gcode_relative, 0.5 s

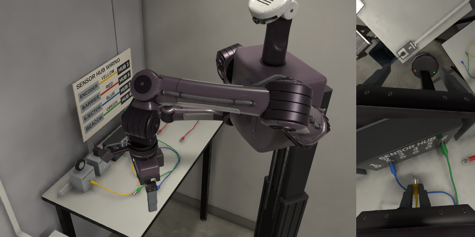R 383 -481 88, 16 -30 -94, -88 -48 0, 12. L 527 228 500, 0 0 -100, 0 -100 0, 110. Base. Camera 652 844 1146, -26 -78 -57, -95 32 0

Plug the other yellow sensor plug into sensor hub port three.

T1 G91 G1 X25.7 Y-20.3 Z-27.2 A0.1 B-0.3 C14.3 S0.0
